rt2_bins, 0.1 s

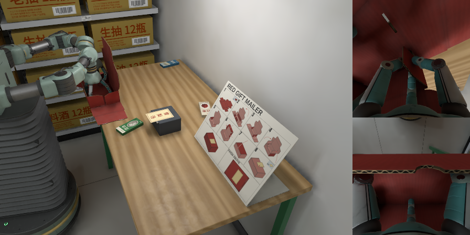R 487 129 14, 0 0 -100, 28 96 0, 142, tips 0 -83 147, 72 41 146, -71 41 147. L 516 267 36, 21 5 -98, -23 97 0, 0, tips 0 10 144, 2 -5 142, -9 -3 144. Base. Camera 680 -1291 828, 15 80 -58, 98 -18 0

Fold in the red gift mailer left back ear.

0 128 128 128 128 128 128 14 128 128 128 128 128 128 128 128 128 126 129 127 126 140 128 255 128 129 128 128 128 128 128 128 128 128 128 128
